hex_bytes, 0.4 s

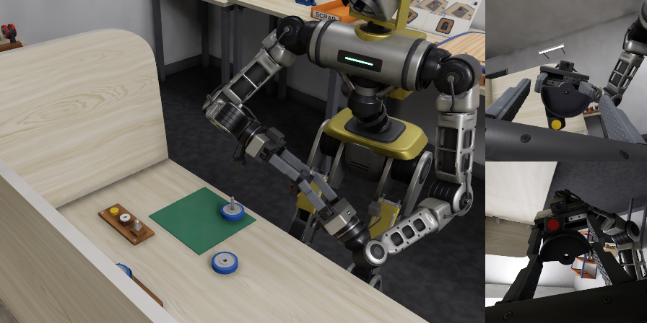R 139 663 1009, 77 38 -51, 38 36 85, 68. L 167 679 989, -62 -57 54, 39 37 84, 94. Camera 835, 1 53 85, 100 -2 0

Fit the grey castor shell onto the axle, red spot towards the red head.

8008008008008008007CC7F180082F800800800254
